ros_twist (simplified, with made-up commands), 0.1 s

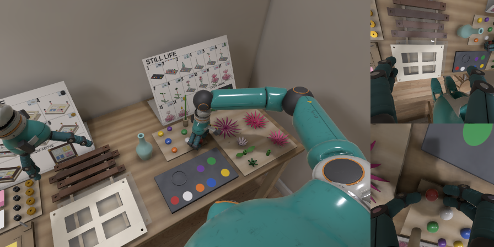R 506 -182 10, 0 0 -100, -45 89 0, 36, tips 0 -27 129, 12 26 131, -12 26 131. L 479 273 265, 2 -24 -97, 0 -97 24, 126, tips 0 75 145, 12 -74 147, -12 -74 147. Base. Camera 46 133 750, 59 -31 -75, -48 -88 -1

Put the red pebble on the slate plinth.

right_twist: {linear: {x: 0.001, y: -0.001, z: -0.019}, angular: {x: 0.00, y: 0.00, z: 0.00}}
right_gripper: {position: 0.035}
right_thumb: {thumb_x: 0.000, thumb_y: 0.000, thumb_z: 0.000}
right_index: {index_x: 0.000, index_y: 0.000, index_z: 0.000}
right_middle: {middle_x: 0.000, middle_y: 0.000, middle_z: 0.000}
left_twist: {linear: {x: 0.000, y: 0.000, z: 0.000}, angular: {x: 0.00, y: 0.00, z: 0.00}}
left_gripper: {position: 0.126}
left_thumb: {thumb_x: 0.000, thumb_y: 0.000, thumb_z: 0.000}
left_index: {index_x: 0.000, index_y: 0.000, index_z: 0.000}
left_middle: {middle_x: 0.000, middle_y: 0.000, middle_z: 0.000}
cmd_vel: {linear: {x: 0.000, y: 0.000}, angular: {z: 0.00}}
